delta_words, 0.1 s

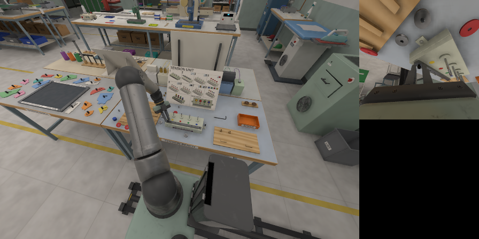R -89 677 569, 36 82 -45, 78 0 62, 15. Base. Camera 737, 0 77 64, 100 0 0

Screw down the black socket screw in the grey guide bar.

R right 1 near 1 tipaway 8 tipleft 6
